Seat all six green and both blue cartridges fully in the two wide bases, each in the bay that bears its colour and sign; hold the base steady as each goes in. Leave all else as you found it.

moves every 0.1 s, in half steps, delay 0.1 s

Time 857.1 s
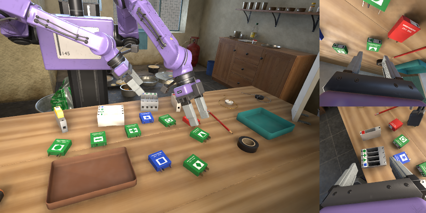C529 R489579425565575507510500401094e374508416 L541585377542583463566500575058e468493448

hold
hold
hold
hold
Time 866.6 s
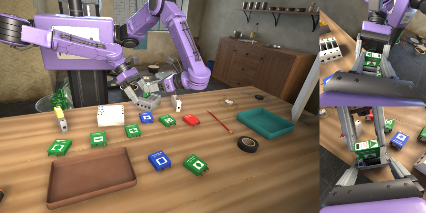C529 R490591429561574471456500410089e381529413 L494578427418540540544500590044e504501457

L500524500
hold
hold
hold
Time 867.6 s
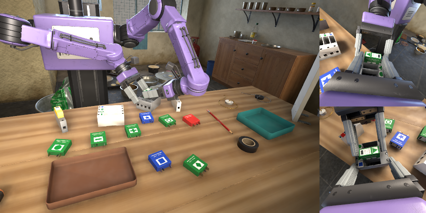C529 R490591429561574471456500410089e381529413 L494584427418540541544500590053e504504455

L498498499
L498484499
L497470501
L497458501
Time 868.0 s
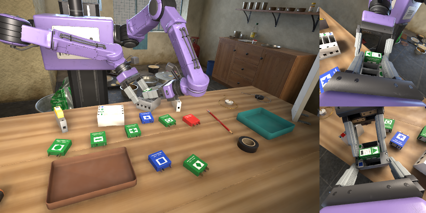C529 R490591429561574471456500410089e381529413 L494583427418540540544500590053e504503456

L497456503e492472516
L497466501
L497480501
hold
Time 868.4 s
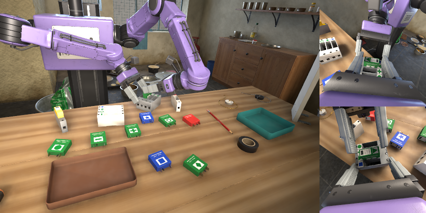C529 R490591429561574471456500410089e381529413 L493576427418541540544500590053e503499458

L499498502500500500469
hold
hold
hold
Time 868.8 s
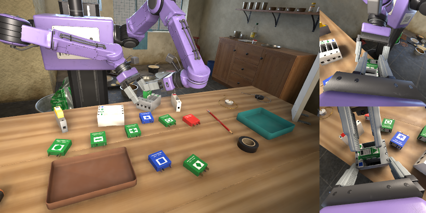C529 R490591429561574471456500410089e381529413 L493576427418541540544500590022e503499458

L500502500
L500508500
L500518500
L498524499
L500528500
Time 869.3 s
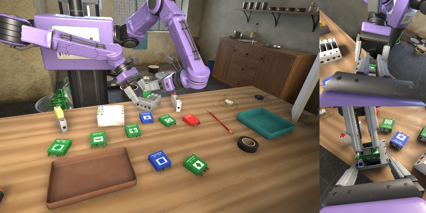C529 R490591429561574471456500410089e381529413 L493577427418541540544500590022e503500457

L500528500
L500530500
hold
hold
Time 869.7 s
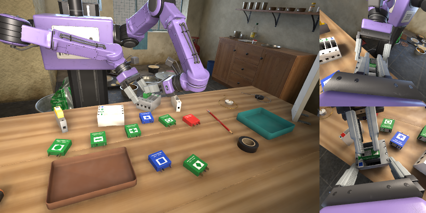C529 R489591429561574471456500410089e382529413 L493579427418540540544500590022e504502456

hold
hold
L502510501
L502500501
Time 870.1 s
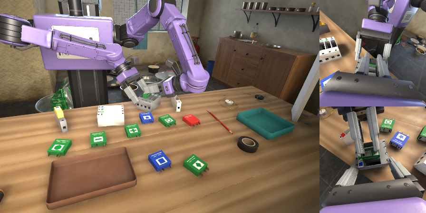C529 R489591429561574471456500410089e382529413 L493579427417539541544500590022e504502456

L502496501
L501490498
L498484495496502492500
L496482486492506487536
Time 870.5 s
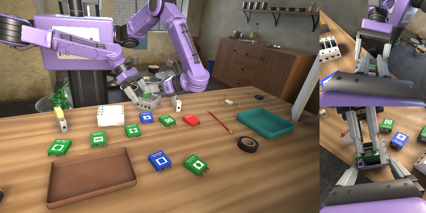C529 R490591429561574471456500410089e381529413 L493578427418540540544500590022e503500457

L491486463481518468500
L485492438469530449500e397454473
L477496412452540431500e355442472
L473500394439548420500e326440483
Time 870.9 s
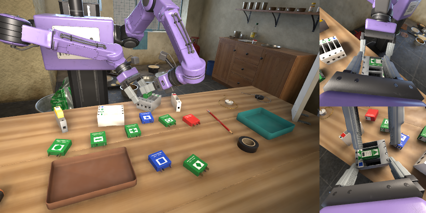C529 R490591429561574471456500410089e381529413 L492577419435563543555500583058e491494454

L470506384427552418500
L473514381419554417500e338448523
L476524380412554423500e383448545
L478530380406554430500e427450558
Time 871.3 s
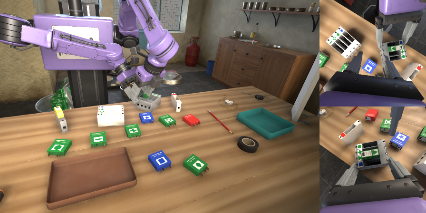C529 R489591429561574471457500410089e382529413 L487579401481596522577501564058e465486455

L476534386406552440500e451460551
L474534396411548451500
L478528423431536466500
L485522451454524480500
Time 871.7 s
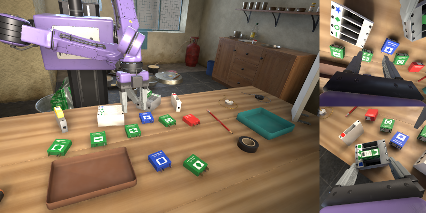C529 R489591429561574471456500410089e381529413 L484584384511597477591500541058e458481461

L492512474474512489500
hold
hold
hold
